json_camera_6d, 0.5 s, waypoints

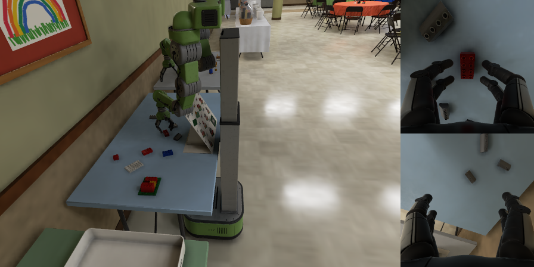R -237 -438 1879, 6 84 54, -95 22 -24, 126, tips 18 -74 147, 18 74 147, -18 74 147, -18 -74 147. L -248 -32 1687, 6 84 54, -92 25 -29, 53, tips 18 35 146, 18 -34 146, -18 -34 146, -18 35 146. Base. Camera 1680, -6 -84 -54
{"right": {"position": [-0.237, -0.438, 1.879], "rotation": [0.322, 0.497, -0.806, -0.945, 0.219, -0.242], "gripper": 0.126, "thumb": [0.018, -0.074, 0.147], "index": [0.018, 0.074, 0.147], "middle": [-0.018, 0.074, 0.147], "ring": [-0.018, -0.074, 0.147]}, "left": {"position": [-0.248, -0.032, 1.687], "rotation": [0.382, 0.482, -0.788, -0.922, 0.253, -0.292], "gripper": 0.053, "thumb": [0.018, 0.035, 0.146], "index": [0.018, -0.034, 0.146], "middle": [-0.018, -0.034, 0.146], "ring": [-0.018, 0.035, 0.146]}, "base": [0.000, 0.000, 0.000]}

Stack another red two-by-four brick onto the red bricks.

{"right": {"position": [-0.237, -0.438, 1.879], "rotation": [0.322, 0.498, -0.805, -0.945, 0.220, -0.242], "gripper": 0.126, "thumb": [0.018, -0.074, 0.147], "index": [0.018, 0.074, 0.147], "middle": [-0.018, 0.074, 0.147], "ring": [-0.018, -0.074, 0.147]}, "left": {"position": [-0.248, -0.022, 1.695], "rotation": [0.383, 0.483, -0.787, -0.922, 0.254, -0.292], "gripper": 0.044, "thumb": [0.018, 0.031, 0.146], "index": [0.018, -0.029, 0.146], "middle": [-0.018, -0.030, 0.146], "ring": [-0.018, 0.030, 0.146]}, "base": [0.000, 0.000, 0.000]}
